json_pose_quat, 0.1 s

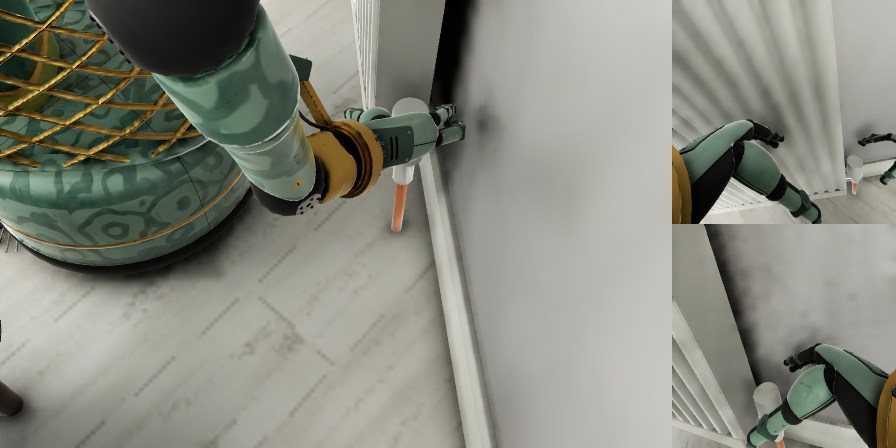R 370 -176 288, 6 78 -62, 100 -9 -1, 81, tips 13 -10 103, 18 89 104, 3 90 105. L 289 -15 483, 11 -36 -93, -93 -36 3, 81, tips 13 10 103, 18 -89 104, 3 -89 105. Camera 289 -577 766, 1 50 -86, 100 -6 -2
{"right": {"position": [0.370, -0.176, 0.288], "rotation": [0.298, -0.664, -0.606, -0.321], "gripper": 0.081, "thumb": [0.013, -0.010, 0.103], "index": [0.018, 0.089, 0.104], "middle": [0.003, 0.090, 0.105]}, "left": {"position": [0.289, -0.015, 0.483], "rotation": [0.119, 0.810, -0.554, 0.152], "gripper": 0.081, "thumb": [0.013, 0.010, 0.103], "index": [0.018, -0.089, 0.104], "middle": [0.003, -0.089, 0.105]}}

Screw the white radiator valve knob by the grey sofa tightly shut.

{"right": {"position": [0.372, -0.174, 0.285], "thumb": [0.013, -0.006, 0.104], "index": [0.018, 0.085, 0.105], "middle": [0.003, 0.086, 0.105]}, "left": {"position": [0.290, -0.015, 0.482]}}
